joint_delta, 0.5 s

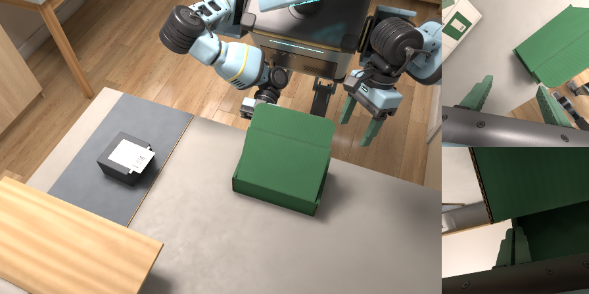R joints 149 8 -121 131 -153 102 132, 516 -29 113, 98 1 -21, -1 100 2, 2. L joints 156 44 -84 99 104 -101 8, 521 218 288, 32 -6 -95, -72 -66 -21, 72. Torso joints 295. Base. Camera 1071 152 941, -51 -25 -83, -38 92 -5

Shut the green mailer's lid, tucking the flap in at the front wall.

R500502501501501498501498 L487326500346528449218500 B500500500
